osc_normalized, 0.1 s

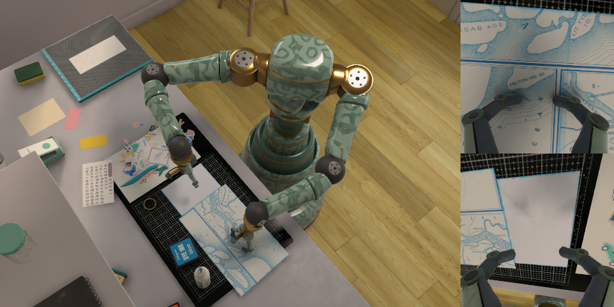R 368 -283 60, 9 11 -99, -63 -77 -14, 44, tips 0 -28 85, 0 27 85. L 529 -93 6, 26 -23 -94, -64 -77 1, 30, tips 0 21 85, 0 -20 85. Camera 963 -39 1364, -48 -9 -87, -19 98 0

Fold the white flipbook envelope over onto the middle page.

[-0.035, -0.051, -0.062, -0.020, 0.030, 0.006, -0.05, 0.000, 0.000, 0.000, 0.000, 0.000, 0.000, 0.000, 0.000, 0.000, 0.000, 0.000, 0.000, 0.27, 0.000, -0.006, 0.000, 0.000, 0.007, 0.000]
